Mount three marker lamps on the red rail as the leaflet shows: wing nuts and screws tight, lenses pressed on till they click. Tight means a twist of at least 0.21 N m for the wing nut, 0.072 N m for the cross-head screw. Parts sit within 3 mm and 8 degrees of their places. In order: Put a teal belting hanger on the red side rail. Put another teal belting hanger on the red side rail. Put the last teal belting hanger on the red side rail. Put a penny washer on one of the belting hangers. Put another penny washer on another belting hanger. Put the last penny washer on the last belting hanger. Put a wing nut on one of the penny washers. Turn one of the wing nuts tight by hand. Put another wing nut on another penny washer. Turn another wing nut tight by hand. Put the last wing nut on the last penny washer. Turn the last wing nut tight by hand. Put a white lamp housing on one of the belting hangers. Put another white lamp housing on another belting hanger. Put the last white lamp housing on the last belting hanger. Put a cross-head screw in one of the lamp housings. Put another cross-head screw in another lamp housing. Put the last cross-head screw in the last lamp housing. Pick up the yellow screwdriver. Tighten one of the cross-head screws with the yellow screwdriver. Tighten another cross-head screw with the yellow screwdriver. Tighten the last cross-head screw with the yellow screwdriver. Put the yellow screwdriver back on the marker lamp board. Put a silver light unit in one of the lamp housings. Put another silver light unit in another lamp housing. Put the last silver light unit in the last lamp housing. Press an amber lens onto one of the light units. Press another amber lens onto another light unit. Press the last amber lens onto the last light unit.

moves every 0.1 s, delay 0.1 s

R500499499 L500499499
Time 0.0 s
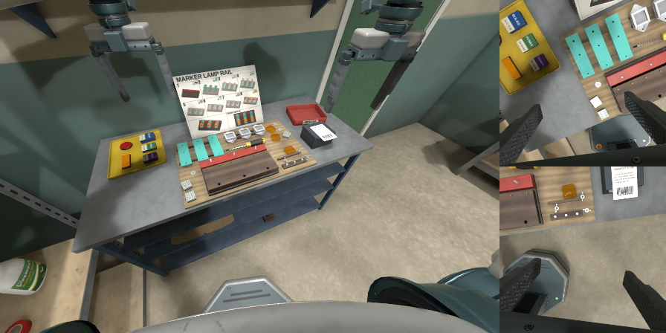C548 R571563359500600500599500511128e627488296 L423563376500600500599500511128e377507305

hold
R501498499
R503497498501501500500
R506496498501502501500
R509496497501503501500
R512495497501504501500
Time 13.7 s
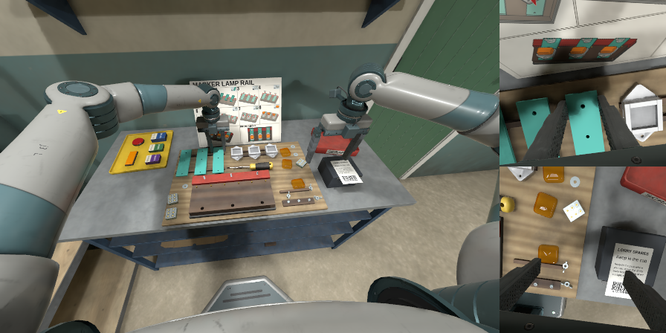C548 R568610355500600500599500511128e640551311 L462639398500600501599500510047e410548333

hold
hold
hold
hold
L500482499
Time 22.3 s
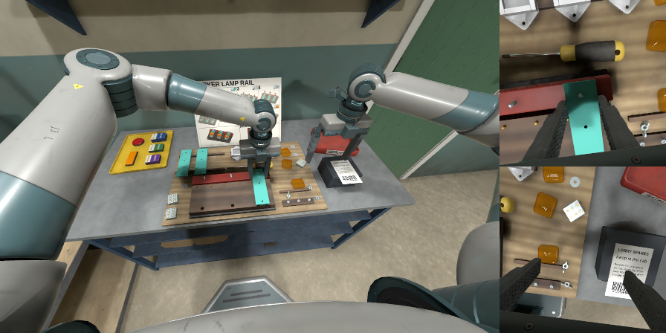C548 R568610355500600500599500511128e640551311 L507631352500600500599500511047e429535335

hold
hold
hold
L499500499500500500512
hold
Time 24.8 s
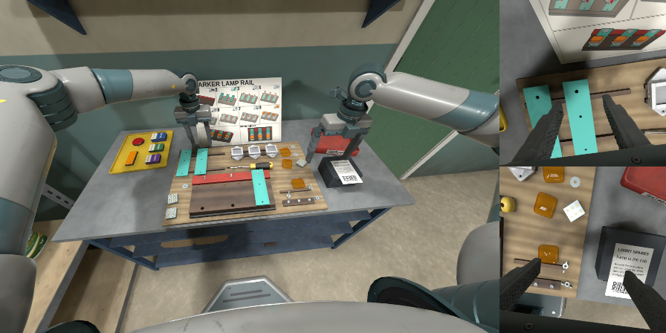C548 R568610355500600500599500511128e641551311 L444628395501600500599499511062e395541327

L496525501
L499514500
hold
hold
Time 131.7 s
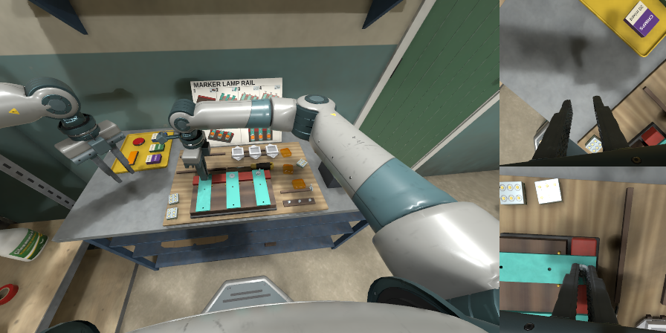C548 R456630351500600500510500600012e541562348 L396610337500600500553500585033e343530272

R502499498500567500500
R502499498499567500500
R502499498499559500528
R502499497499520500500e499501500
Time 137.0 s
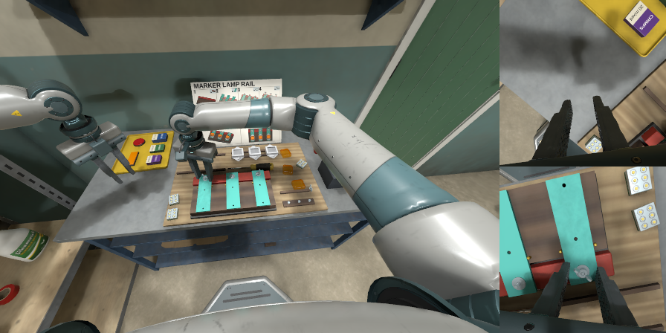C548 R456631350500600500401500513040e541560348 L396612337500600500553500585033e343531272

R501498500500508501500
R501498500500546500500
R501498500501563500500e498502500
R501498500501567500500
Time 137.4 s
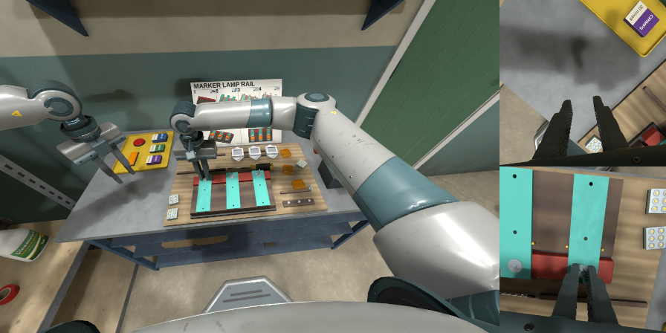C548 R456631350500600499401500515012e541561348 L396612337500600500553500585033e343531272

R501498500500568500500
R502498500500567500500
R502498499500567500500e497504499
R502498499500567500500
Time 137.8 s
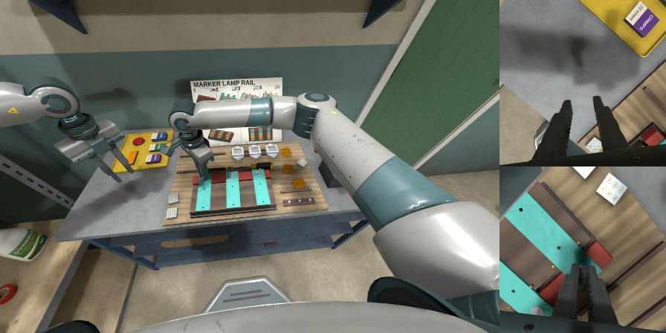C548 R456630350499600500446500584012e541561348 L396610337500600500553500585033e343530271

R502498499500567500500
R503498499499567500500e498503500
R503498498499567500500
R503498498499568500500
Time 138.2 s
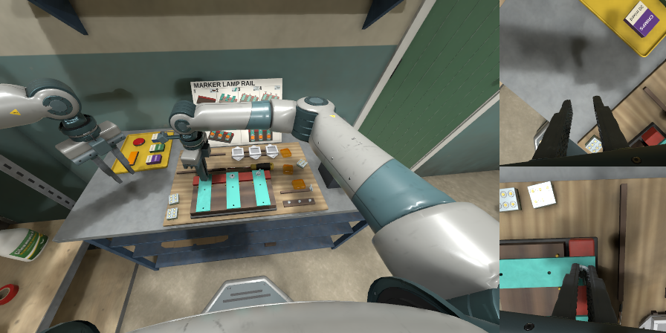C548 R456630351499600501518499598012e541562348 L396611337500600500553500585033e343530271

R503498498499568500500
R502498497499562500528
R502498497499524500500
R501499497499479500500e498496500
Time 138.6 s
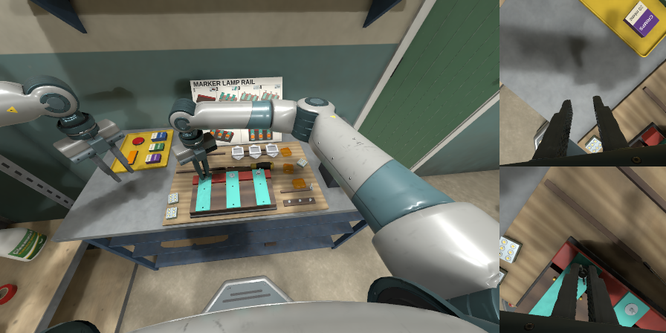C548 R456629351500600501589500546039e541564348 L396610337500600500553500585033e343530271

R501500499500447499500
R501500499500435500500
R501499499500433500500
R501499499500433500500
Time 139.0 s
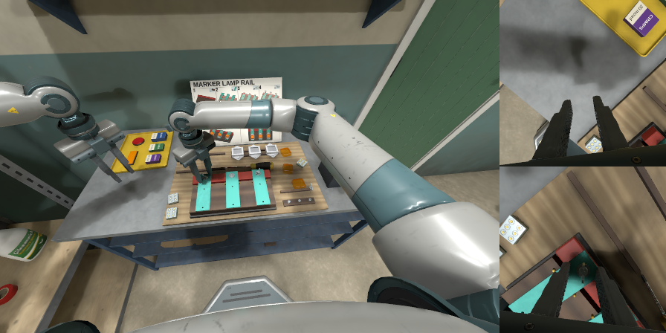C548 R456630350500600500554500584040e541562348 L396610337500600500553500585033e343530272

R501499499501433500500e498494500
R501499499501432500500
R501499499500432500500
R501499499500433500500
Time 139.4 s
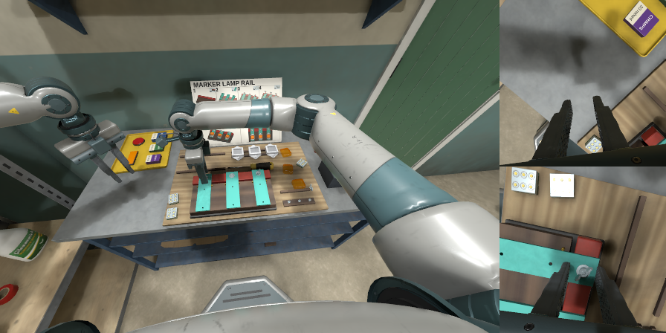C548 R456630350500600500462500592040e541561348 L396611337500600500553500585033e343530272

R501499499500433500500
R501499499501433500500e498496500
R501499499501433500500
R501498500500433500500
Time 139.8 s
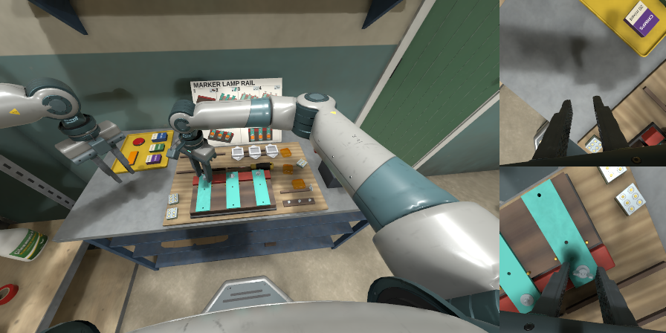C548 R456630350500600500409500542040e541560348 L396611337500600500553500585033e343530272

R501498500500440500500
R501499500500461500500e499498500
hold
R501499499
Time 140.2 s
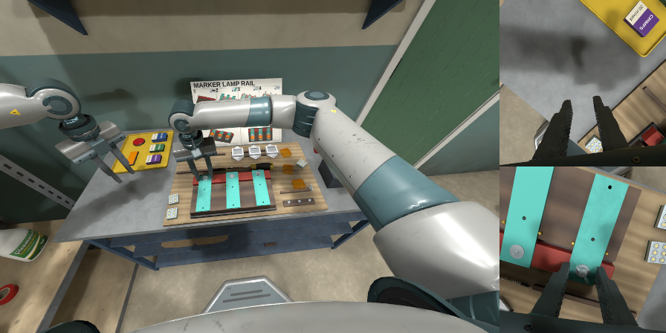C548 R456630350500600500405500470040e541559348 L396611337500600500553500585033e343530272

hold
hold
R501499499500524501469
R501499499500547501500e501502500
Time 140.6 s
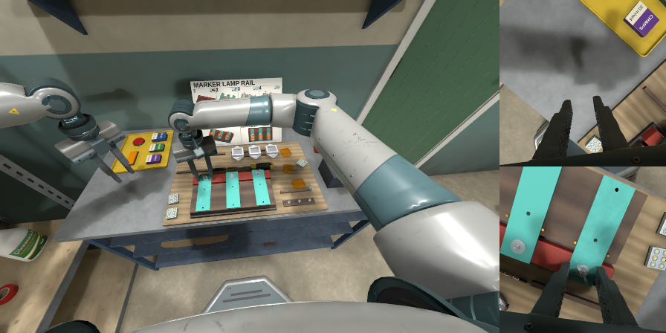C548 R456630350500600500405500468039e541558348 L396610337500600500553500585033e343530272

R501499499500563500500
R501499499500566500500
R501499499500566500500
R501499499500566500500e498506499
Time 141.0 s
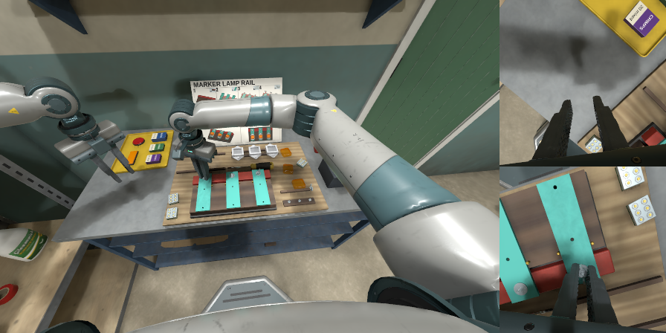C548 R456630350500600500410500543012e541559348 L396610337500600500553500585033e343530272

R501499499500567500500
R502499499500567500500e499505499
R502499499500567500500
R502499499500567501500e501503500
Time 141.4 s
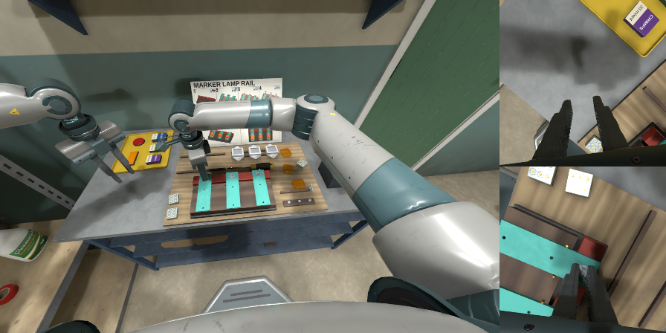C548 R456631351500600500472500596012e541562348 L396611337500600500553500585033e343530272

R502499498500567501500
R502499498499566500500
R502499498499566500500
R502499498499566500500
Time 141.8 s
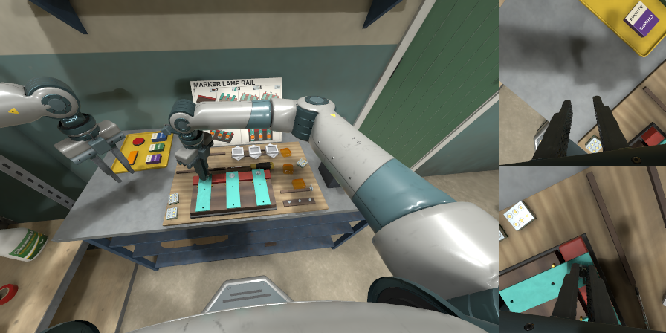C548 R456630351500600500562500578012e541563348 L396610337500600500553500585033e343530271

R502499498499567500500e498506499
R502499498499567500500
R501499497499567500500
R501499497500567500500
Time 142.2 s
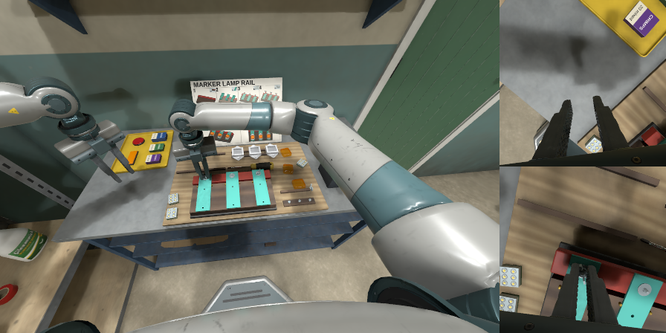C548 R456630351500600500599500515012e541565348 L396610337500600500553500585033e343530271

R501499497500566500500e497509498
R501499497500567501500
R501499498499563501500
R501499498499544501500e500506499
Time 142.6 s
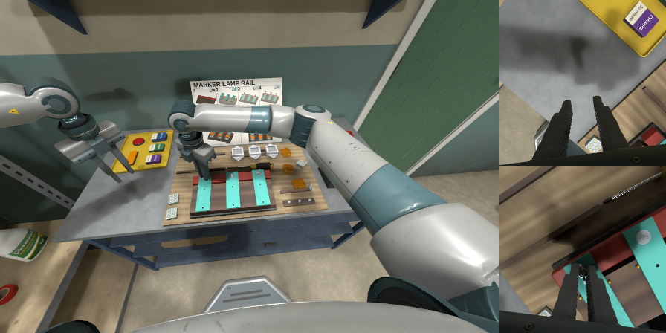C548 R456630351500600501572500430012e541569347 L396610337500600500553500585033e343530271

R501499499500482500500
hold
hold
hold
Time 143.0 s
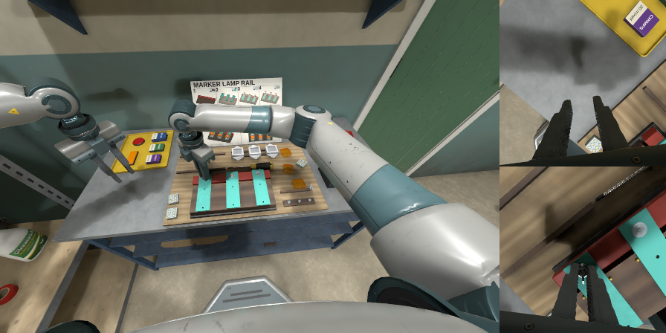C548 R456630351500600501581500441012e541568347 L396610337500600500553500585033e343530272

hold
R501499499500500500517
hold
hold
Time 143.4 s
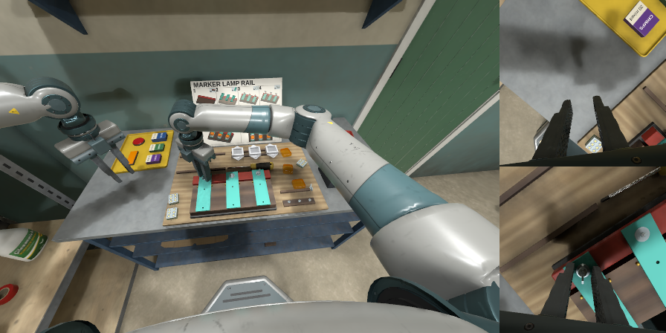C548 R456630351500600500581500442029e541568347 L396610337500600500553500585033e343530272

hold
R501492499
R501478499500499500500
R514470499500497500500
R542477497500493500500
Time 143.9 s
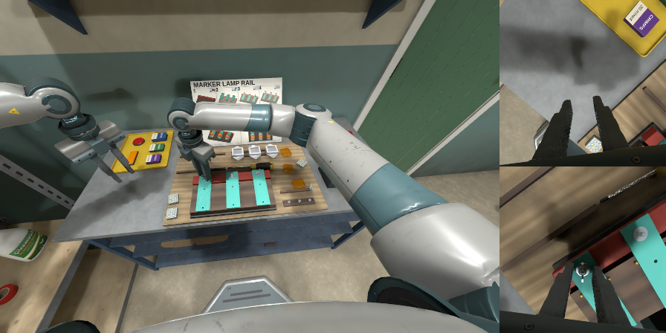C548 R456627351500600500581500442029e540566347 L396610337500600500553500585033e343530272

R566488496500491500500
R574496496499490500500
R572499496499490500500
R569500496499490500500e565499495
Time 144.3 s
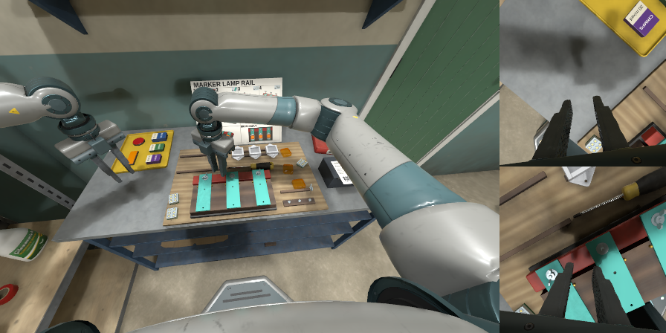C548 R474621350500600501587501450029e559565349 L396610337500600500553500585033e343530272

R568500495499489499503e566499491
R568499496499489499500e566499487
R568499495499490499500e565501483
R568500496500490499500e563499480
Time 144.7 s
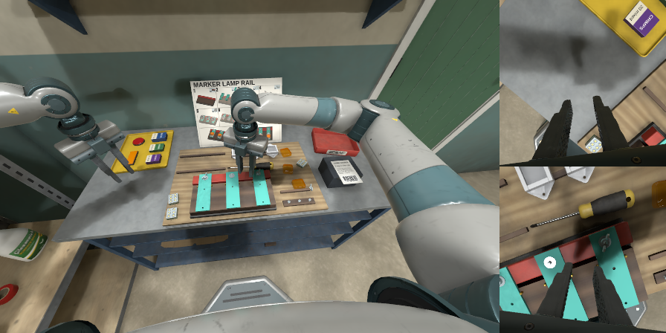C548 R499621349500600501593501462032e584565346 L395610337500600500553500585033e343530271

R568500496500490499500e562498476
R568499496499490499500e561497472
R568499496499490500500e560496467
R567499496499490500500
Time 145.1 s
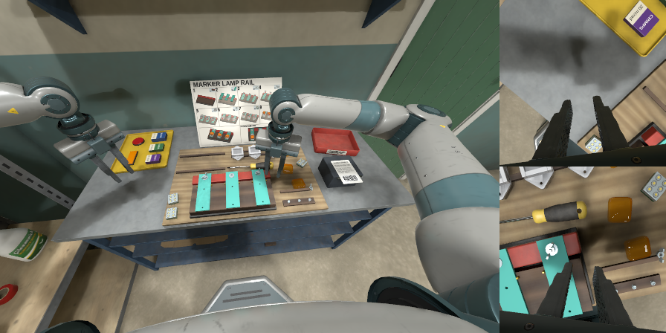C548 R524621348500600501597500475032e607563337 L395610337500600500553500585033e343530271

R567500496500490499500
R567502496500490499500
R559507496500490499500
R545516497500493500500
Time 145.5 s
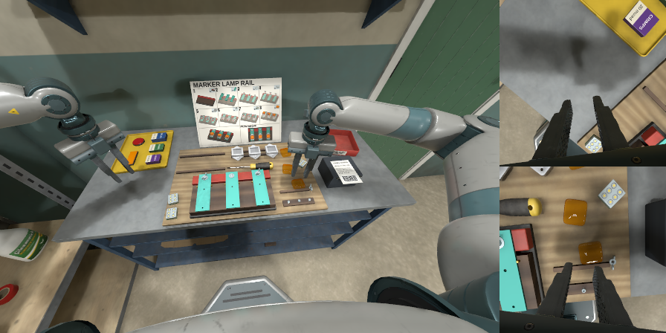C548 R551622347500600500599500489032e634562318 L395610337500600500553500585033e342530272

R528525498500496499500
R514531499
R505528499
R501516499500500500500
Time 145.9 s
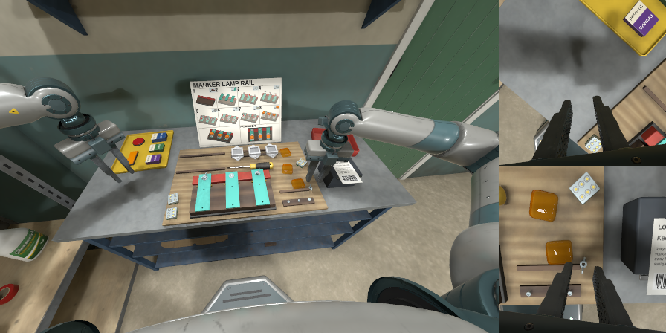C548 R560630346500600500600500494032e638565313 L395610338500600500553500585033e342530272

R500505499
R500500499
hold
hold
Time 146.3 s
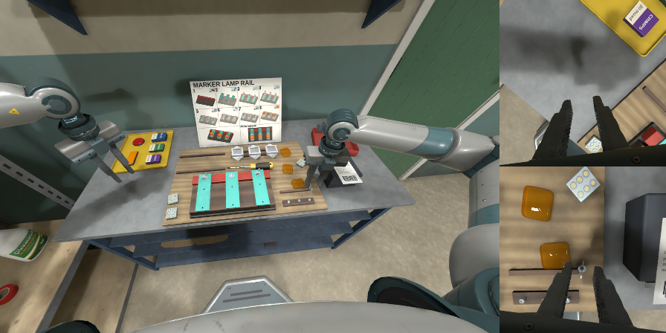C548 R561634346500600500600500494032e639567312 L395610337500600500553500585033e342530272

hold
hold
R499499499
hold
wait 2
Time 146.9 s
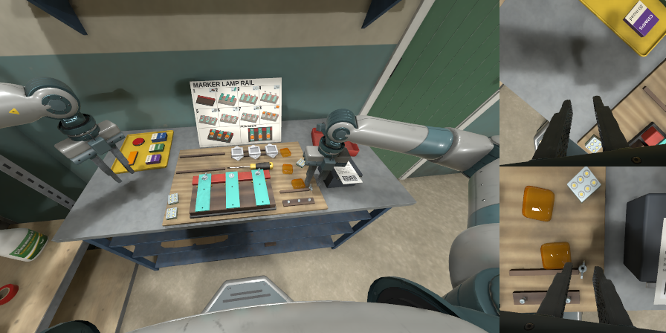C548 R560634346500600500600500494032e638567312 L395610337500600500553500585033e342530272

R500503498500500500477
R501507496
R501511496
R501512497
R500509499
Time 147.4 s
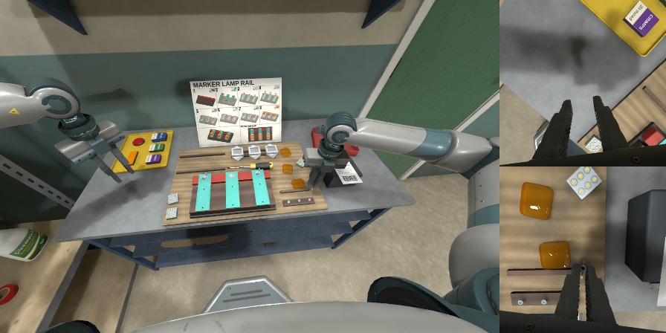C548 R560637345500600500600500494009e639569312 L395610337500600500553500585033e342530272

R500504499
hold
hold
R500499499500500500491
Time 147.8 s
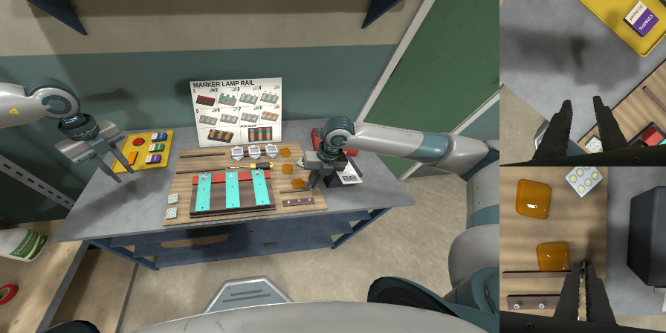C548 R560639345500600500600500494009e639569312 L395610337500600500553500585033e342530272

hold
hold
hold
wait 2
R500483499
